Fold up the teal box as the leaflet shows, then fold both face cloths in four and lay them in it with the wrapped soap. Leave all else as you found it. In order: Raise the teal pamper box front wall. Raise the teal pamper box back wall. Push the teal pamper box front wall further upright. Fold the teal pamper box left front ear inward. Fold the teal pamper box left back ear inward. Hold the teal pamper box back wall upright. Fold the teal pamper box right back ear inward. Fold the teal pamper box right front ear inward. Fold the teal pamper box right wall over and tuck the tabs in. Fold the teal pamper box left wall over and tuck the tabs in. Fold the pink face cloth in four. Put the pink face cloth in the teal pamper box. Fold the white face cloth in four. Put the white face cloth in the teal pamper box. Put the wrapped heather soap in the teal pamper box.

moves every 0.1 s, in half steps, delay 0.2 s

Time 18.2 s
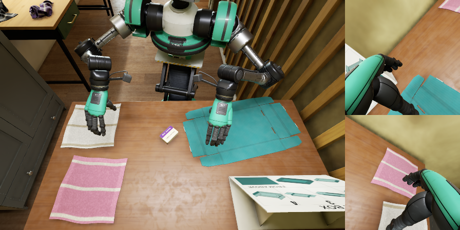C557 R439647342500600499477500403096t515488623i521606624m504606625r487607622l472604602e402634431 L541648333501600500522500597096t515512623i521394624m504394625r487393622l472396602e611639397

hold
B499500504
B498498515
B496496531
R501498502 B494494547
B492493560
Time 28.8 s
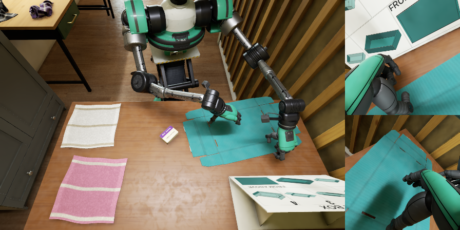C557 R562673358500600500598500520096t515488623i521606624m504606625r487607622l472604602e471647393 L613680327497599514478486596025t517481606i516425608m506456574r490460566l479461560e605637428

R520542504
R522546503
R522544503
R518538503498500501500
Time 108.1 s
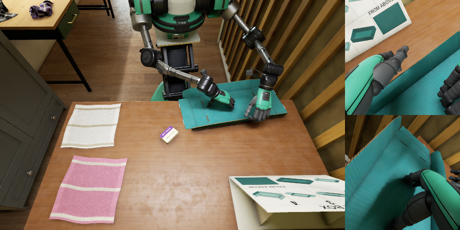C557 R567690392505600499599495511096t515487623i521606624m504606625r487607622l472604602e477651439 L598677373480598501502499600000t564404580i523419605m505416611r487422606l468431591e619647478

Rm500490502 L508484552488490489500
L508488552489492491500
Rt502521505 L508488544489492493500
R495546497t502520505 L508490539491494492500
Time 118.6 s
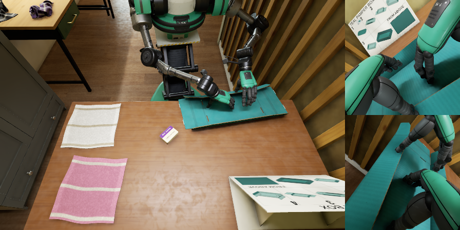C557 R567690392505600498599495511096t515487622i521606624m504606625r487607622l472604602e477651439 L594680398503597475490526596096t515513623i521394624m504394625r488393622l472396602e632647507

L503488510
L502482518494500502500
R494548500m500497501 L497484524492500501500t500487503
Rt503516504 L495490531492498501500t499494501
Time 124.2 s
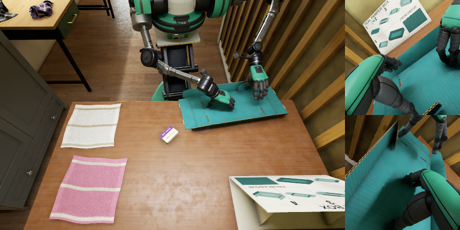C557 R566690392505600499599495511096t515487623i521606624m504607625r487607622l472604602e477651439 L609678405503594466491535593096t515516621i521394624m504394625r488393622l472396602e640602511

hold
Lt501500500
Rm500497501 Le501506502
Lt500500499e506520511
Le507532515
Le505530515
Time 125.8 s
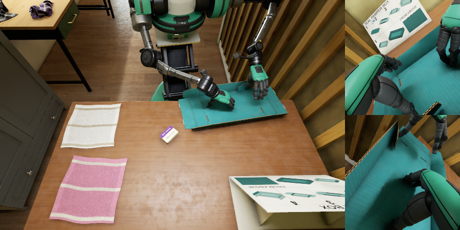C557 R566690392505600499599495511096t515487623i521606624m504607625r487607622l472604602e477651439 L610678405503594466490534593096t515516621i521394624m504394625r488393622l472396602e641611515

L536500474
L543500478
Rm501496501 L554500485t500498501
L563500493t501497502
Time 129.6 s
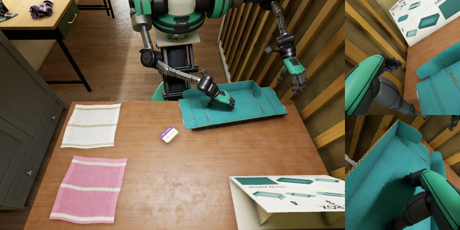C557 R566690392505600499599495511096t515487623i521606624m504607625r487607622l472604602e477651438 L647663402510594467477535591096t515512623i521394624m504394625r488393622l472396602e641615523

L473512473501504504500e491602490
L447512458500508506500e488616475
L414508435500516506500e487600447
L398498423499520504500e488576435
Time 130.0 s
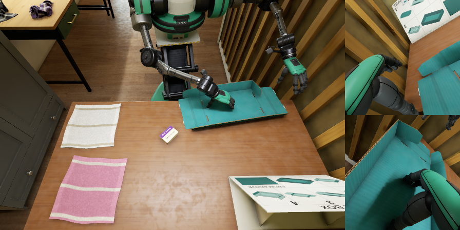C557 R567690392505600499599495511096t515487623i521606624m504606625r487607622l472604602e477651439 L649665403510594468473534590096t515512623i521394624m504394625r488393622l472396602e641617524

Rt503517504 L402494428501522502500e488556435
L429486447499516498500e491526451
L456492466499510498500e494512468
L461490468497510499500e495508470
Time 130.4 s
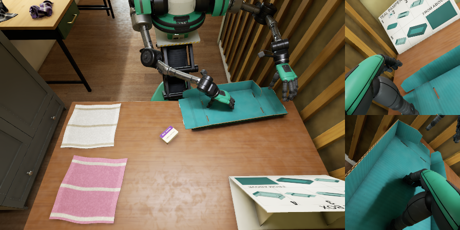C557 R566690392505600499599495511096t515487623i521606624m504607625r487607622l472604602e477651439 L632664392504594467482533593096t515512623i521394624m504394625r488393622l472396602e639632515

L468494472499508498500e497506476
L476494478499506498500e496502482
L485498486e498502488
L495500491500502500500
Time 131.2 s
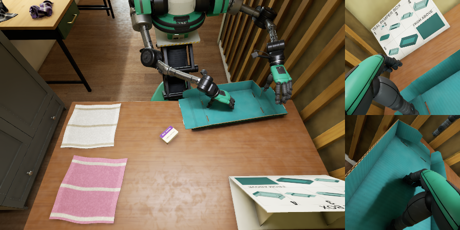C557 R567690392505600499599495511096t515487623i521606624m504606625r487607622l472604602e477651439 L623661386504594466490535593096t515512623i521394624m504394625r488393622l472396602e637634507

L505506490
Rt504517504 L512508477
Rm501494502 L518510465
L526512456
L530512450
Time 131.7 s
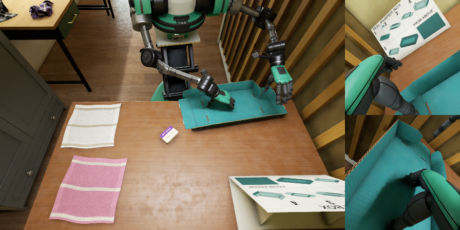C557 R567690392505600499599496511096t515487623i521606624m504607625r487607622l472604602e477651439 L624662385504594465490535593096t515512623i521394624m504394625r488393622l472396602e637635506

L536512442
L540514435501500502500
L545516429
Rt504516503 L545518425
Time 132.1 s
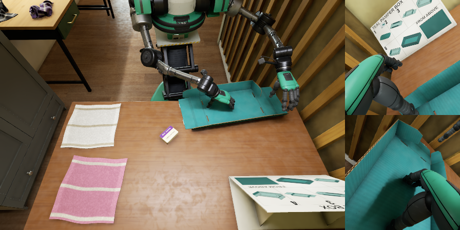C557 R567690392505600499599496511096t515487623i521606624m504607625r487607622l472604602e477651439 L629663376504594466490534593096t515512623i521394624m504394625r488393622l472396602e634638498

L547518424
L542526428
Rt504515503m500494502 L532540442
Rt503514503 L520552456
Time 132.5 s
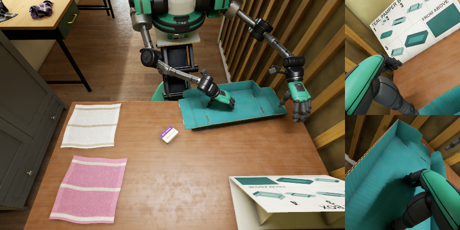C557 R567690392505600499599496511096t515487623i521606624m504607625r487607622l472604602e477651439 L638666363503594466490534594096t515512623i521394624m504394625r488393622l472396602e627640484

Rt503512503 L509556476
L501556489
L499552498
L497544499
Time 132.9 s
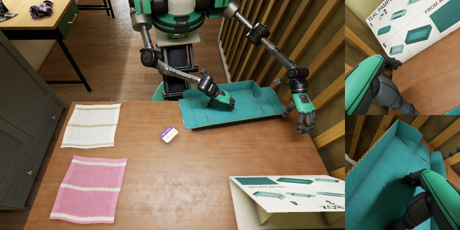C557 R566690392505600499599496511096t515487622i521606624m504607625r487607622l472604602e477651438 L642674354503594466490534594096t515512623i521394624m504394625r488393622l472396602e620640474

Rt504512503 L499526498
hold
Rt504512503m500495502
hold
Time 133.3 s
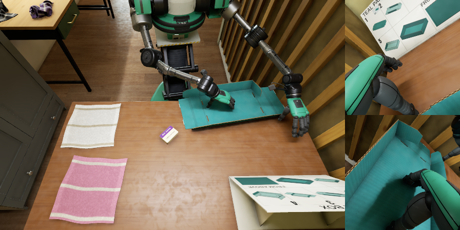C557 R567690392505600499599495511096t515486622i521606624m504606625r487607622l472604602e477651439 L641681355503594466490534593096t515512623i521394624m504394625r488393622l472396602e619643475

hold
Rt504511503
hold
L501504497
L503502503
Rt504511503m500496502 L503500510
L504498513
Rt504510503 L503498516
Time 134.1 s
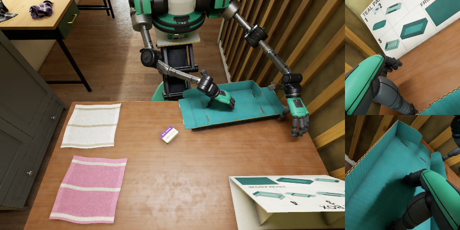C557 R567690392505600499599495511096t515486622i521606624m504605626r487607622l472604602e477651439 L641681356503594466490534593096t515512623i521394624m504394625r488393622l472396602e620643476

Rt504510502 L503498516
Rm500497501 L500496519
Rt504509502 L497496522e522494531
L491496524t500502499
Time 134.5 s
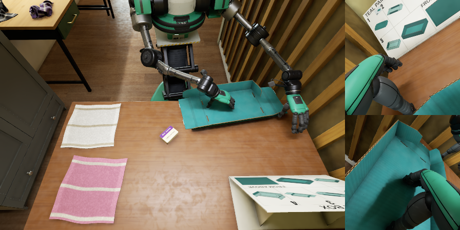C557 R567690392505600499599495511096t515486622i521606624m504605626r487607622l472604602e477651439 L642679359504594466490534593096t515511623i521394624m504394625r488393622l472396602e623644480

L487496525
Rt503507501 L481496525
L478496522
L470496518
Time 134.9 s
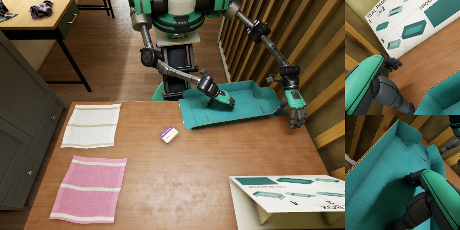C557 R566690392505600499599495511096t516487622i521606624m504607625r487607622l472604602e477650439 L640678365504594466490534593096t515512623i521394624m504394625r488393622l472396602e627643487

Rt503506501 L466496513
L463498508
Rt503505501 L463500501
L461502496
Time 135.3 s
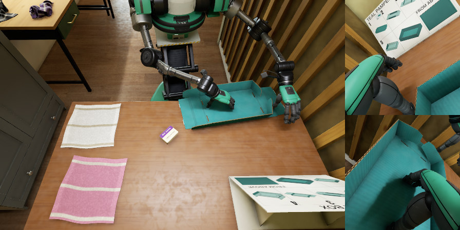C557 R566690392505600499599496511096t515487622i521606624m504607625r487607622l472604602e477650439 L634676370504594466490535593096t514512623i521394624m504394625r488393622l472396602e629644493

L463504489t502501499
L465508484
L471508480t502501499
L474510479t501502499
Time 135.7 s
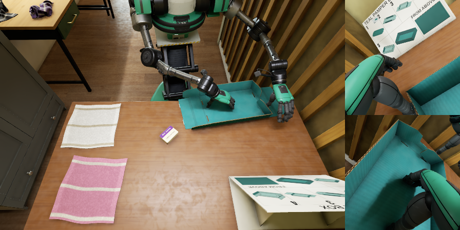C557 R567690392505600499599495511096t515486622i521606624m504606625r487607622l472604602e477650439 L626675370503594466490534593096t514513622i521394624m504394625r488393622l472396602e629645493

L480510477t501502499
L482510476
L486510477
L491510478
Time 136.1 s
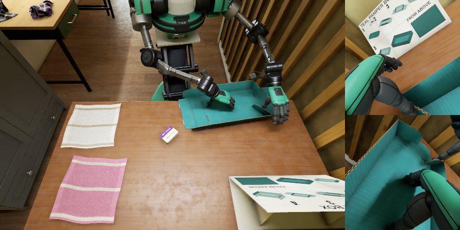C557 R567690392505600499599495511096t515486622i521606624m504606625r487607622l472604602e477650439 L620676367503594466490534593096t515515621i521394624m504394625r488393622l472396602e626647489

L493510477
L493508479
L498508486
hold
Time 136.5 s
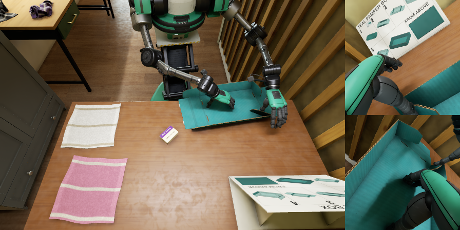C557 R567690392505600499599495511096t515486622i521606624m504606625r487607622l472604602e477650439 L617677363503594466490534593096t515516620i521394624m504394625r488393622l472396602e624648486

hold
Lt500500501
Lt499500500
hold
hold
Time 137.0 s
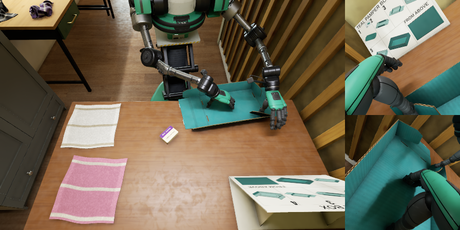C557 R567690392505600499599495511096t515486622i521606624m504606625r487607622l472604602e477650439 L617677362503594466490534593096t515516620i521394624m504394625r488393622l472396602e623648485

hold
Rm500497502
hold
Lt501499500
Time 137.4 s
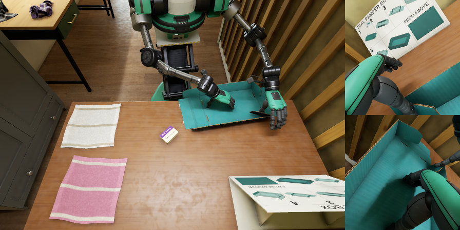C557 R567690392505600499599495511096t515486622i521606624m504606625r487607622l472604602e477650439 L617677362503594466490534593096t514517620i521394624m504394625r488393622l472396602e623648485

hold
hold
Rm500497501
hold
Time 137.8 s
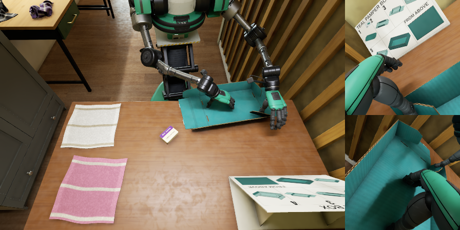C557 R567690392505600499599495511096t515486622i521606624m504606626r487607622l472604602e477650439 L617677362503594466490534593096t515516620i521394624m504394625r488393622l472396602e623648485

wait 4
Rm500498501
L501506491502500499500
L501508485
L501508483
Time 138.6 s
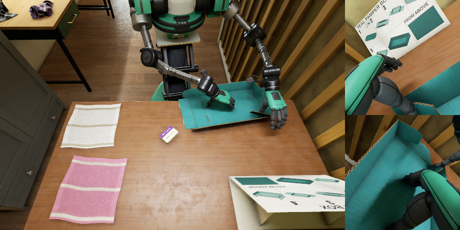C557 R567690392505600499599495511096t515486622i521606624m504606625r487607622l472604602e477650439 L617677362503594466490534593096t515516620i521394624m504394625r488393622l472396602e623648485

L504506492
L509502508
L513498521
L519496527
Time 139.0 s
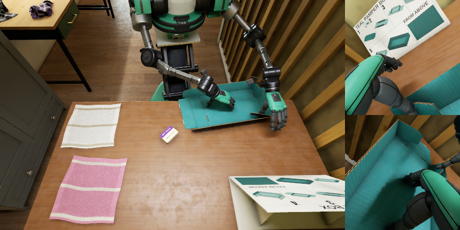C557 R567690392505600499599496511096t515486622i521606624m504606625r487607622l472604602e477650439 L617678361504594466490534594096t515516620i521394624m504394625r488393622l472396602e622648483

L528496529t500499502
L538498526t500497503
L546500519
L552502511t500498501
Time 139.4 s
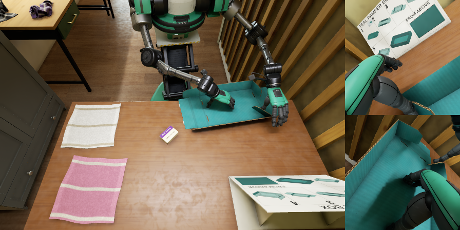C557 R567690392505600499599496511096t515486622i521606624m504606625r487607622l472604602e477650439 L620676367504594466490534594096t515515621i521394624m504394625r488393622l472396602e626647489

Rm501498502 L557504501
L551504494
L534494495
Rm500498501 L516482503
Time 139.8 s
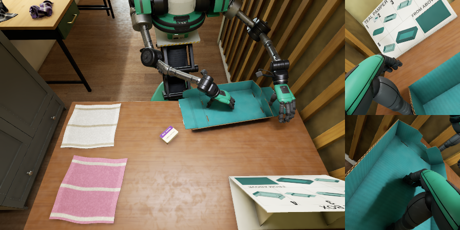C557 R567690392505600499599496511096t515486622i521606624m504606625r487607622l472604602e477650439 L630675370504594466490534594096t515512623i521394624m504394625r488393622l472396602e629644493

L503474510
L495474510
L495474510
L494476508
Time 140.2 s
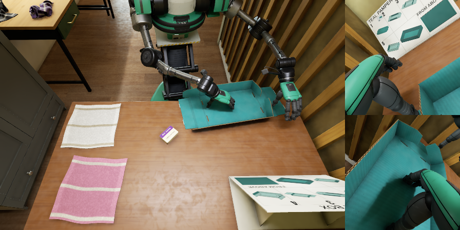C557 R567690392505600499599495511096t515486622i521606624m504606625r487607622l472604602e477650439 L634672372504594466490534594096t515512623i521394624m504394625r488393622l472396602e630642494

L496478508e512484511
L497486503
L500496500
L501502496
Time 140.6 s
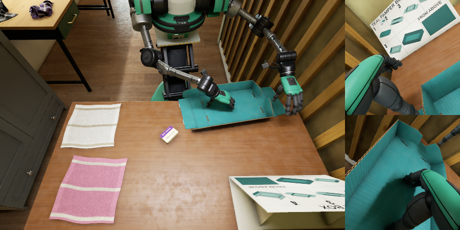C557 R567690392505600499599495511096t515486622i521606624m504606625r487607622l472604602e477650439 L633666374504594466490534594096t515512623i521394624m504394625r488393622l472396602e632640497

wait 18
Rm499498501
hold
hold
hold
hold
hold
hold
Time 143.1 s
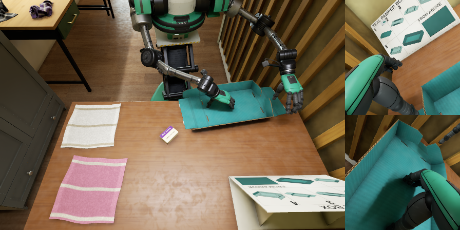C557 R567690392505600499599496511096t515486622i521606624m504606625r487607622l472604602e477651438 L632664375504594466490534594096t515512623i521394624m504394625r488393622l472396602e633639497

hold
Rm500499502
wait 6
Rm500499501
hold
hold
hold
Rm500499500
hold
hold
hold
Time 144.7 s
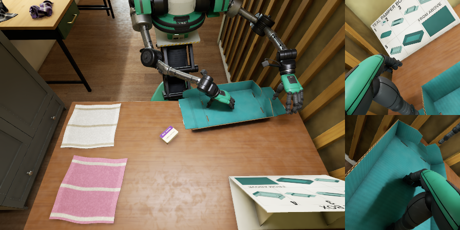C557 R567690392505600499599496511096t515486622i521606624m504606625r487607622l472604602e477651439 L632664375504594466490534594096t515512623i521394624m504394625r488393622l472396602e633639497

hold
hold
hold
Rm500498502
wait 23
L491506490500498500500t500499500i500502500m500502500r500502500l500501501
L479508488497496499500t500496501i500503501m500503500r500503500l500502501
L468510485496496499500t500494502r500503500l500502502
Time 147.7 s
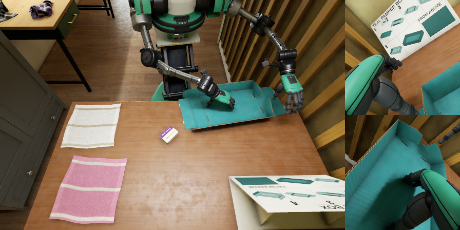C557 R567690392505600499599496511096t515486622i521606624m504606625r487607622l472604602e477651438 L632664375504594466490534594096t515512623i521394624m504394625r488393622l472396602e633639497

L465510484496496499500t500495501i500505501m500503500r500502500l500501501
L458508480496494499500t500495501i500504501m500501500r500504500l500503502
L453510479496494499500t500486502i500507502m500504501r500506500l500505503
L447516479494494500500t499497500i500503500m500505501r500504500l500501501
